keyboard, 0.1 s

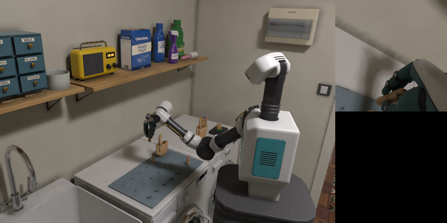R -85 701 1453, 0 100 0, -70 0 71, 9, tips 15 34 124, 24 56 125, 6 59 125, -10 43 56, -22 42 51. Base. Camera 1761, 1 35 94, 100 -3 0

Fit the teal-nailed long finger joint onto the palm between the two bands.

> d12 r6 w19 x9
